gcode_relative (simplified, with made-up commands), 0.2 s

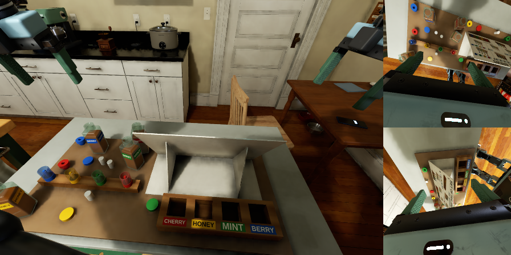R 570 -210 415, -9 24 -97, -94 -33 1, 110. L 423 420 434, 21 0 -98, 21 -98 5, 110. Base. Head 15 40. Camera 165 22 582, 74 20 -64, 26 -97 0

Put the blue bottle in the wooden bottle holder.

T2 G91 G1 X-5.9 Y54.9 Z-6.8 A-0.9 B-3.1 C4.5 S110.0
